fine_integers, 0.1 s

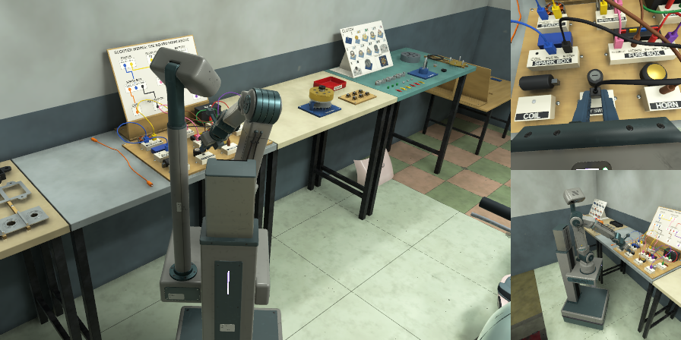R 439 123 919, 50 42 -76, 66 -75 2, 17. Base. Camera -1247 -33 1808, 86 -2 -50, 0 -100 4
43891,12334,91941,-25658,-9815,-9693,1673,0,0,0

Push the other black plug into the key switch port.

43889,12334,91429,-25613,-9791,-9752,0,-8,1,0
